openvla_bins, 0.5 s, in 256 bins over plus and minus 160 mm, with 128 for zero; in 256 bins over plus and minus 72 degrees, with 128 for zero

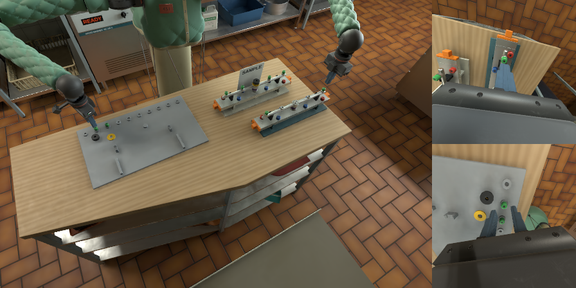R -545 -96 1070, -5 55 84, -75 -57 33, 30. L 529 -297 1152, -5 55 84, 48 75 -46, 0. Base. Camera 938, 5 -55 -84

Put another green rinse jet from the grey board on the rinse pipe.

128 144 154 128 129 127 70 128 128 128 128 128 128 1 128 128 128
